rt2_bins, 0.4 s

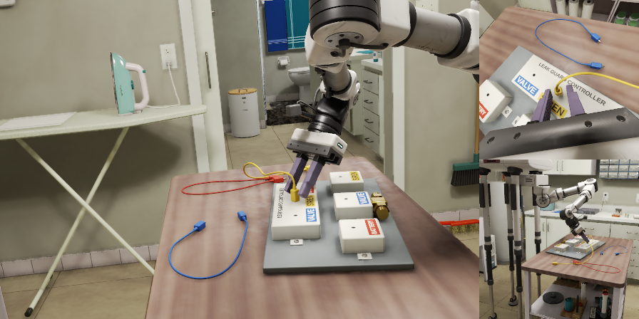R 605 -105 70, 52 37 -77, 57 -82 0, 28. Base. Camera 762 861 420, -5 -96 -27, -99 8 -9

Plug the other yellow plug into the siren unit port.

0 123 125 133 126 130 128 178 128 128 128
